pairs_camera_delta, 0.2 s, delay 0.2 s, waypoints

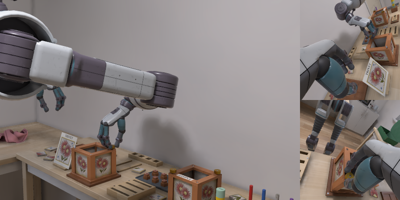R -162 192 1695, -3 99 16, -90 5 -43, 15, tips 21 40 153, 34 74 154, 9 78 154. L -469 35 1859, 16 97 17, -98 14 10, 36, tips 22 -30 153, 34 -86 155, 9 -86 154. Base. Camera 652, 2 -98 -18

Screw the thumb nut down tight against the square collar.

R: position x=+0 y=+0 z=-2 rotation rx=+0.0 ry=+44.9 rz=+8.5 grip=-15 thumb thumb_x=+4 thumb_y=+33 thumb_z=-13 index index_x=-3 index_y=-16 index_z=-7 middle middle_x=-1 middle_y=-16 middle_z=-7 | L: position x=+1 y=-1 z=-1 rotation rx=+0.0 ry=+0.0 rz=+0.1 grip=+1 thumb thumb_x=+0 thumb_y=+0 thumb_z=+0 index index_x=+0 index_y=+1 index_z=+0 middle middle_x=+0 middle_y=+0 middle_z=+0
